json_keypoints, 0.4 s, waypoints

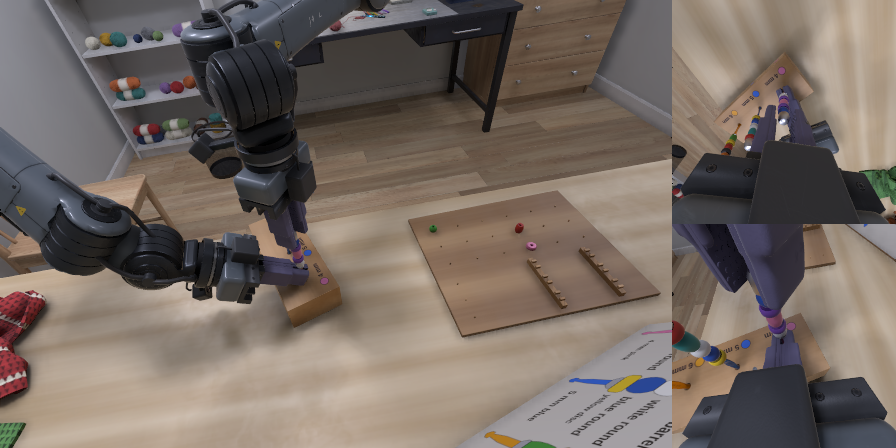R 296 15 72, 6 85 -52, 100 -7 0, 3. L 296 22 168, 0 0 -100, 74 -67 0, 22. Base. Camera 648 17 512, -70 14 -70, 29 95 -10
{"right": {"points": [288.7, -87.4, 135.0, 284.7, 15.4, 72.2, 307.4, 13.8, 72.2]}, "left": {"points": [296.3, 22.2, 288.4, 312.0, 7.6, 168.5, 280.9, 35.7, 168.3]}, "base": [0.0, 0.0, 0.000]}

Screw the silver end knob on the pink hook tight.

{"right": {"points": [288.7, -87.4, 134.8, 286.0, 15.4, 72.1, 306.0, 14.0, 72.1]}, "left": {"points": [296.4, 22.5, 288.5, 304.1, 15.2, 168.5, 289.2, 28.5, 168.4]}}
